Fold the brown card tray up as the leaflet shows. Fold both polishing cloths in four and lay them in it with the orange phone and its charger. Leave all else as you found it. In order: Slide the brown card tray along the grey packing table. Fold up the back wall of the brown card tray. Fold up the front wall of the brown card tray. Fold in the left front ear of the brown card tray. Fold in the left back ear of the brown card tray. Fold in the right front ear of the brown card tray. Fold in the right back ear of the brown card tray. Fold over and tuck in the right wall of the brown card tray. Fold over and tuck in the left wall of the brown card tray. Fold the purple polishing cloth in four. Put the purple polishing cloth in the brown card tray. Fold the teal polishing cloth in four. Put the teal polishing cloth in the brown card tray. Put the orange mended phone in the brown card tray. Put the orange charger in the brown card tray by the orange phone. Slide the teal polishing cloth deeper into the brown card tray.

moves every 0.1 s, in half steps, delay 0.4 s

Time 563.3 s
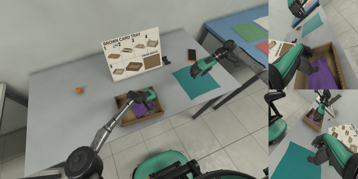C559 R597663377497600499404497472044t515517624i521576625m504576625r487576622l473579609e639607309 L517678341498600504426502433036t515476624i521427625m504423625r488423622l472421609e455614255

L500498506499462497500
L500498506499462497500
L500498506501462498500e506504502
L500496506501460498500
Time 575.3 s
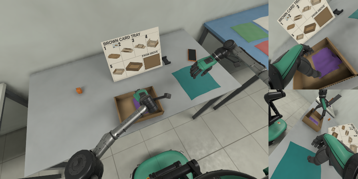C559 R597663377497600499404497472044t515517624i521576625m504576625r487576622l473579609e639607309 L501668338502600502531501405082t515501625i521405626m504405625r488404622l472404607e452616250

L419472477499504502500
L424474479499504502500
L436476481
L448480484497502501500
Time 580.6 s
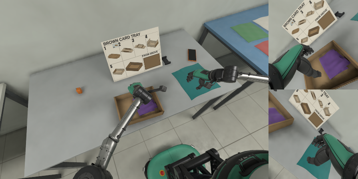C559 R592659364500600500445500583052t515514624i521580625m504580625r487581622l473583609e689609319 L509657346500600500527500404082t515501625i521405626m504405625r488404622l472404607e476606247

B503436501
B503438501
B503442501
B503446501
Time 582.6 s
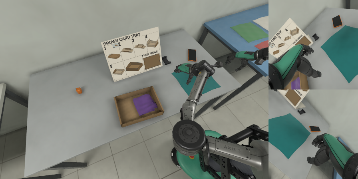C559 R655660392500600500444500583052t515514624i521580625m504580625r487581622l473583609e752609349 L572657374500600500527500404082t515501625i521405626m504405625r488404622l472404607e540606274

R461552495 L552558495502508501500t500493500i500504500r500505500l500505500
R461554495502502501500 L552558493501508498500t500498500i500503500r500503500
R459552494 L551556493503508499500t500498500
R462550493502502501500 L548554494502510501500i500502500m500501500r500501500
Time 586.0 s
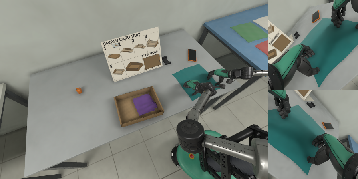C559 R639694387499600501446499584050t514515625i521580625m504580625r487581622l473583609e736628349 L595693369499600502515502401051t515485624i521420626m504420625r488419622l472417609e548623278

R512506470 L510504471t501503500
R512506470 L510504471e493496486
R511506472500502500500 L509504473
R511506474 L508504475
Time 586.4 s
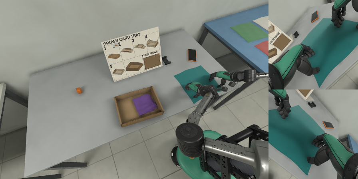C559 R641694381499600501447499585052t515514624i521580625m504580625r487581622l473583609e738628347 L596693364499600502514502401051t515486625i521420625m504420625r488419622l472417609e547623275

R510506476 L507504477
R509506478e507498499 L506504481500502500500t500502500
R508506481 L505504483
hold
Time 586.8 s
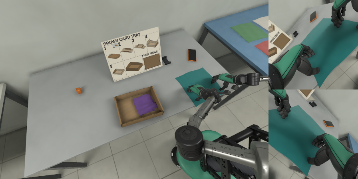C559 R643694376499600501447499585053t515513624i521580625m504580625r487581622l473583609e741628345 L598693359499600502513502401052t515487625i521420626m504420625r488419622l472417609e546623272

Rt501498501
hold
hold
hold
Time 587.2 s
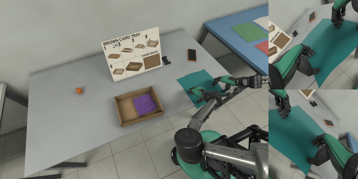C559 R644694372499600501448499585053t515513624i521580625m504580625r487581622l473583609e742628345 L600693355500600502513502401053t515487625i521420626m504420625r488419622l472417609e545623271

R507494499499502508500 L496492498505496493500t500501500
R515482500498504516500 L491480496508490486500
R518472503498506521500 L487470495509488482500
R515470500499504519500t499497499i500504500m500504500r500504500l500504500 L489468495511490483500t500502500i500497500m500497500r500497500l500497500
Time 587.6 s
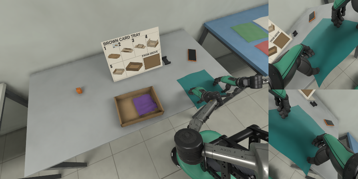C559 R644694372499600501448499585052t515513625i521580625m504580625r487581622l473583609e742628345 L600693355500600502513502401052t515487625i521420626m504420625r488419622l472417609e545623271

R512480492507502516500t499496499i500506500m500506500r500506500 L496480488515494491500t500505500i500494500m500494500r500494500l500495500
R511490483514500512500 L504490480519496501500
R511498472522500509500l500501500 L511498472523498507500l500497500
R512498466529500510500l500502500 L514496467528500511500
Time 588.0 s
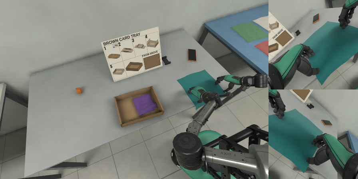C559 R647689372487599499451494587056t516511625i521581625m504581625r487582622l472584609e749625343 L598689354510599508520506402054t515488625i521419626m504419625r488418622l472417609e542621265

R514498460531500513500 L516496461531500513500
R514496460531500513500 L517496459532500511500e504512463
R516498461531500513500 L516498461532500511500
R513498464530500510500 L514498465530500512500
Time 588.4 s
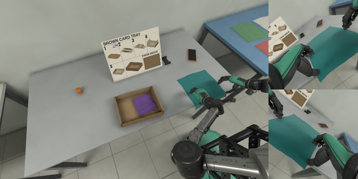C559 R649688368480597513452478585064t515508624i521586625m504586625r487587622l472588609e754626337 L599687350506597524521522405064t515493625i521414626m504414625r488413622l472411609e542623257

R511500468527500509500 L512498470526500511500
R509504473524500510500 L510502476524500510500
R507524483526500511500 L507524483526500511500
R504544491528500511500e483530482 L504544491528500511500
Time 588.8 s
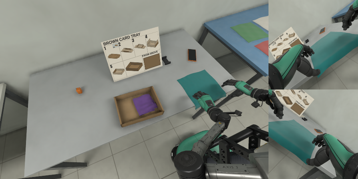C559 R651687361471590534455456578064t515507624i521586625m504586625r487587622l472589609e758628330 L602686343499590544518544412064t515493625i521414626m504414625r488413622l472411609e543625250

R502556494528500511500e474538485 L505558493529500510500
R502554496528500511500 L503554497529500510500
R498536504519500506500 L500536504519500508500
R494512515 L494512515507500503500
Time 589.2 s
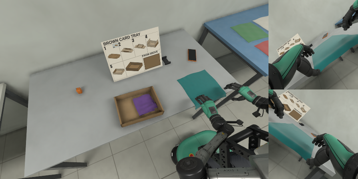C559 R653690357466580549458440568064t515507624i521586625m504586625r487587622l472589609e758633326 L603690340492580560514560421064t515493625i521414626m504414625r488413622l472411609e547630247

R489500526 L490500524
R489500528 L489500528
R489498528 L489500526
R493498523 L491500522
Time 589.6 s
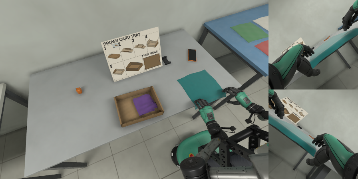C559 R652697358462571560462429559064t515507624i521586625m504586625r487587622l472589609e754638324 L603697341489570570510571430064t515493625i521414626m504414625r488413622l472411609e551636248

R495498513 L495498513
hold
hold
hold
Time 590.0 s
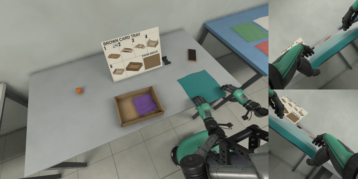C559 R650698364462571559461429559064t515507624i521586625m504586625r487587622l472589609e752638326 L601697346489571570511571430064t515493625i521414626m504414625r488413622l472411609e551637250

R501498498t500504500i500496500m500497500r500497500l500498500 L501498498t500497500i500502500m500503500r500502500l501502500
R503498497t500509500i500491500m500492500r500492500l500492500 L502498496t500492500i500508500m500508500r500508500l501508500
R504496495t500513500i500487500m500488500r500488500l500489500 L502496496t500488500i500511500m500512500r500512500l500511500
R504496495t500502500i500497500m500496500r500494500l500494500 L500496494t500489500i500511500m500511500r500512500l500510500
R502496494t500507500i500497500m500499500r500495500l500495500 L500496494t500497500i500501500m500501500r500506500l500505500
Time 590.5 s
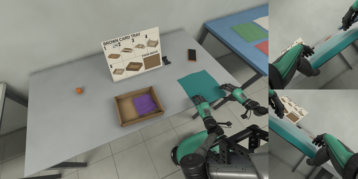C559 R650697364462571560462429559063t515508624i521585625m504586625r487586622l472588609e752638326 L601697347489571570511571430063t515492625i521414626m504414625r488413622l472412609e551636250

R503498497t500499500i500498500m500498500l500499500 L500496494t501488498i500506499m500503499r500505500l500505500
R503496497t500503500i500495500m500495500r500496500l500497500 L502496496t500498500i500502500m500502500r500501500l500501500
R503496497t500503500 L502496496t500494499i500505499m500503500r500504500l500505500
R502496494t501509499i500497500m500499500r500496500l500495500 L502496496t501487497i500510498m500506499r500505500l500505500
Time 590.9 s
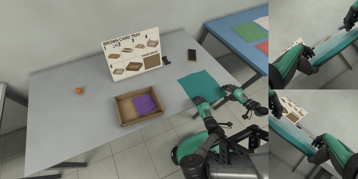C559 R650697363462571559462429559046t515516624i521577625m504578625r487576622l472578610e753638325 L601696346489571570511571430040t515481625i521425626m504426625r488426622l473424610e551636250

R502496494t501518497i500492499m500497499r500496500l500495500 L500496496t500499500i500502500m500502500r500503500l500501500
R502498494t500502500i500496500m500495500r500495500l500497500 L500498494t500499501i500505501m500506500r500506500l500504500
R502498494t499501501i500495500m500490500r500495500l500496500 L500498494t499507502i500501502m500503501r500506500l500505500
R502498494t499498502i500497501m500490501r500495500l500495500 L502498494i500504501m500504501l500505500
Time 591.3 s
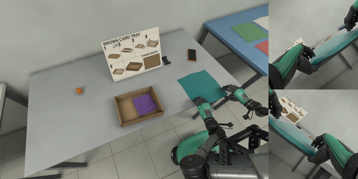C559 R651696363462571560461429559037t515521624i521572625m504573625r487572622l472575610e753638325 L601695345489571570511571430028t515473623i521431624m504429625r488430622l472429610e551636249

R504498495i500496500m500495500r500495500 L502498494i500505500m500504500l500504500
R504498495t500504500i500496500m500497500r500496500l500495500 L503498493t500499500i500502500m500502500r500502500l500503500e497496503
R502498494t501506498i500497499m500498499r500494500l500493500 L501498492t501490498i500505498m500502499r500504500l500505500
R502498494t501516495i500492498m500495498r500494500l500493500 L500498494t500496500i500501500m500502500r500500499l500501500
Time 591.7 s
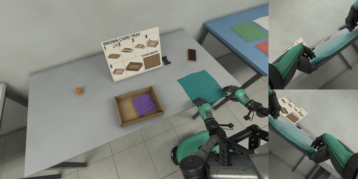C559 R652696362462571560462429559023t515527624i521566625m504565625r487566622l472569610e754637325 L601695344489571570511571430026t515475625i521435626m504434625r488437622l472434610e550635249

R504498495t500504500i500496500m500497500r500497500l500497500 L500498494t500495500i500503500m500505500r500502500l500502500
R504500495m500497501r500495500l500494500 L502498494t500497501i501503501r500505500l500506500
R502500494t499496502i500499501m500497501r500495500l500494500 L502500494t500495500i501505500m500505500r500504500
R502500494t500501501i500497500m500496500r500494500l500494500 Lt500495500i500506500m500505500r500506500l500507499
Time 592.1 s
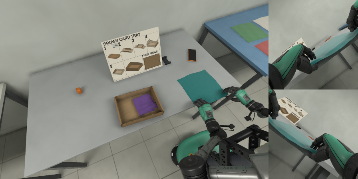C559 R652695360462571560461429559011t516535623i521560624m504560624r487559622l472561610e754637324 L602695342489571570511571430017t515470624i521440625m504437625r488440622l472438610e550635249

R502500494t500503500i500496500m500495500r500494500l501494499 L500500496t500495500i500506500m500505500r500505500l501507499
Rt500504500i500496500m500495500r500494500l501494500 L500500496t500495500i500506500m500505500r500505500
R503500497t500504500i500496500m500495500r500495500 L500500494t500495500i500507499m500505500r500506500l500505500
Rt500504500i500496500m500495500 Lt500494500i500507498m500505500r500505500
